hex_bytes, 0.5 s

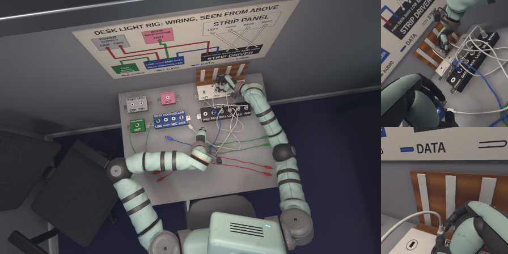R 106 1080 383, -71 69 -11, -15 0 99, 4, tips 15 27 91, 15 49 92, 6 38 53. L 34 1030 122, 0 100 0, -2 0 -100, 11, tips 14 -23 91, 14 -57 91, 5 -36 62. Base. Camera 1150, -2 99 17, 100 2 0

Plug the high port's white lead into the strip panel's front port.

7CD7D18377C08307E7FFF800800800800800800800800800800800800800800800DD2800800800800800800800800800800800800
